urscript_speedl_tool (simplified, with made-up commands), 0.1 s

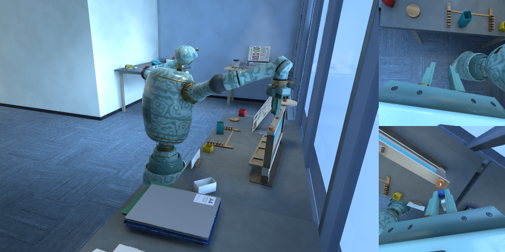R 410 350 1154, -1 100 -1, 34 0 -94, 15. L -3 435 2122, 40 89 -23, -49 -1 -87, 32. Base. Camera 744, 1 35 94, 100 -2 0

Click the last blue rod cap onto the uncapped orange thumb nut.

right: speedl(in_tool([0.000, -0.003, 0.071, 0.00, 0.00, 0.00]), a=5)
right: rq_move(255)
left: speedl(in_tool([0.000, 0.000, 0.000, 0.00, 0.00, 0.00]), a=5)
left: rq_move(181)
set_base([0.000, 0.000, 0.00])
